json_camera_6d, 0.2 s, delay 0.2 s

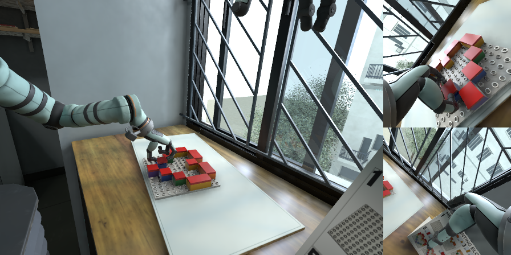R 86 -109 185, -6 94 33, 88 -11 47, 81, tips 13 -10 103, 18 89 104, 3 90 105. L -98 110 632, -6 94 34, -93 7 -37, 16, tips 14 -19 90, 14 -59 91, 5 -37 54. Camera 356, 5 -94 -33
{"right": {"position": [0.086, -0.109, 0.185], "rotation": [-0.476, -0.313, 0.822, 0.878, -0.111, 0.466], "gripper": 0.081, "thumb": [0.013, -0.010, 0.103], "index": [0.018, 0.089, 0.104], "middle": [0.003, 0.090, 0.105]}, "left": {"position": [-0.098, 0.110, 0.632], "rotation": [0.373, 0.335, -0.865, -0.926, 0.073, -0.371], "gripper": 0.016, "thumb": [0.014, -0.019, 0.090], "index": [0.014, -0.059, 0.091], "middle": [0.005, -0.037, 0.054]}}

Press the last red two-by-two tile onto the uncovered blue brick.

{"right": {"position": [0.086, -0.109, 0.185], "rotation": [-0.476, -0.314, 0.822, 0.878, -0.109, 0.466], "gripper": 0.081, "thumb": [0.013, -0.010, 0.103], "index": [0.018, 0.089, 0.104], "middle": [0.003, 0.090, 0.105]}, "left": {"position": [-0.102, 0.111, 0.632], "rotation": [0.389, 0.333, -0.859, -0.919, 0.078, -0.387], "gripper": 0.002, "thumb": [0.014, -0.021, 0.090], "index": [0.015, -0.055, 0.090], "middle": [0.005, -0.038, 0.054]}}
